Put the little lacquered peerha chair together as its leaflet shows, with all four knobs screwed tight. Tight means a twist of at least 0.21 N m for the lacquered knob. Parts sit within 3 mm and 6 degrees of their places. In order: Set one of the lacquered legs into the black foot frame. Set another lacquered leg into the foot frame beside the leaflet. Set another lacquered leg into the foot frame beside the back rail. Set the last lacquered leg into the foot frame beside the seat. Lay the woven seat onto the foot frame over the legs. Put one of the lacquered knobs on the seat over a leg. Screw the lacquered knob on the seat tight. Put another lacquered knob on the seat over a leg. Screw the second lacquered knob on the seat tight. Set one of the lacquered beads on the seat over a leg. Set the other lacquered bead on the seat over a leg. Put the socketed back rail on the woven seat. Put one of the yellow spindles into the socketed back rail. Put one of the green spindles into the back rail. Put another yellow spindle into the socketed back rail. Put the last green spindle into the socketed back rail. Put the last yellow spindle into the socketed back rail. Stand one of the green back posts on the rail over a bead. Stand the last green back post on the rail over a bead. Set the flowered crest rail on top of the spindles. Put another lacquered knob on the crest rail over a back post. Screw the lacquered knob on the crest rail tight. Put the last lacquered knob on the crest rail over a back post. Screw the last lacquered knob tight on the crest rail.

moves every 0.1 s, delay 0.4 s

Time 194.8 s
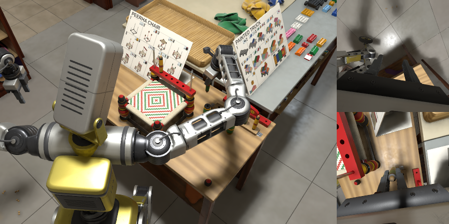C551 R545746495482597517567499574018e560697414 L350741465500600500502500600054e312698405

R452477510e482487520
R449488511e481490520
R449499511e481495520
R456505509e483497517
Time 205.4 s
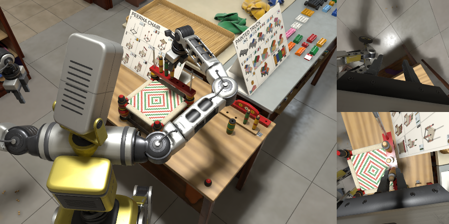C551 R507732498480596517566501575018e551690426 L350741465500600500502500600054e312699405

hold
hold
R500501500500500500516
hold
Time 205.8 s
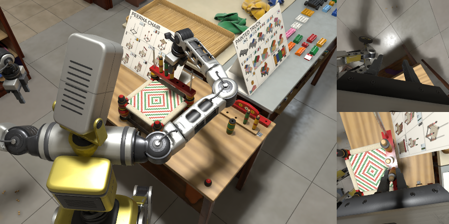C551 R507735498480596517566501575018e551691426 L350741465500600500502500600054e312699405

hold
hold
R503495498
R508487493
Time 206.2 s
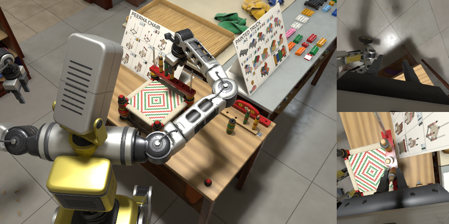C551 R507735498480596517566501575034e551691426 L350741465500600500502500600054e312699405

R518485484
R531493473e521500470
R540502466
R543506464
R543507464499500500500
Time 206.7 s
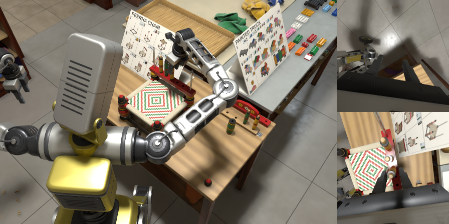C551 R509732496480596517566500575034e554690422 L350741465500600500502500600054e312699405

R544507466
R547508469
R549508473
R551508478
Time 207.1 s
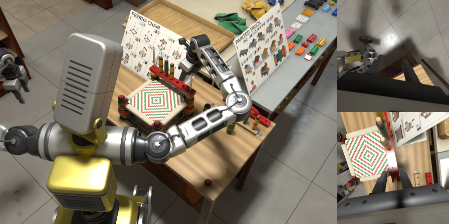C551 R526732482480596517566500575034e564695405 L350741465500600500502500600054e312698405

R553507483
R555507487
R555507492500501499500
R556508496
